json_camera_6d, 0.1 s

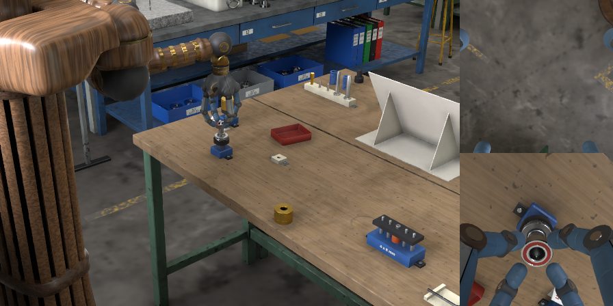R -31 -117 2308, 1 89 46, -48 -40 78, 42, tips 0 -31 179, 31 0 179, 1 31 179, -30 0 179. L -717 -333 2396, 10 82 56, 51 43 -74, 195, tips 0 110 179, 110 0 179, 0 -110 179, -110 0 179. Base. Camera 1094, 0 -89 -46
{"right": {"position": [-0.031, -0.117, 2.308], "rotation": [-0.876, 0.227, -0.425, -0.482, -0.400, 0.780], "gripper": 0.042, "thumb": [0.000, -0.031, 0.179], "index": [0.031, 0.000, 0.179], "middle": [0.001, 0.031, 0.179], "ring": [-0.030, 0.000, 0.179]}, "left": {"position": [-0.717, -0.333, 2.396], "rotation": [0.851, -0.362, 0.380, 0.515, 0.434, -0.739], "gripper": 0.195, "thumb": [0.000, 0.110, 0.179], "index": [0.110, 0.000, 0.179], "middle": [0.000, -0.110, 0.179], "ring": [-0.110, 0.000, 0.179]}, "base": [0.000, 0.000, 0.000]}

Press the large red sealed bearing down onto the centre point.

{"right": {"position": [-0.031, -0.125, 2.305], "rotation": [-0.876, 0.227, -0.425, -0.482, -0.399, 0.780], "gripper": 0.050, "thumb": [0.000, -0.035, 0.179], "index": [0.036, 0.000, 0.179], "middle": [0.001, 0.035, 0.179], "ring": [-0.035, 0.000, 0.179]}, "left": {"position": [-0.717, -0.333, 2.396], "rotation": [0.851, -0.362, 0.380, 0.515, 0.435, -0.739], "gripper": 0.195, "thumb": [0.000, 0.110, 0.179], "index": [0.110, 0.000, 0.179], "middle": [0.000, -0.110, 0.179], "ring": [-0.110, 0.000, 0.179]}, "base": [0.000, 0.000, 0.000]}
